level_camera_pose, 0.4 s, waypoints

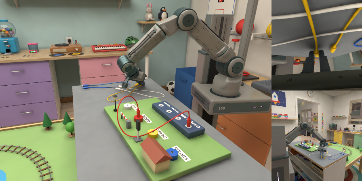R 37 382 1081, 40 68 62, -84 0 54, 12. Base. Camera 1187, 0 37 93, 100 0 0
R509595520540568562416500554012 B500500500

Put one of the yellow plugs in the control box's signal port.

R514569502521590538427488567000
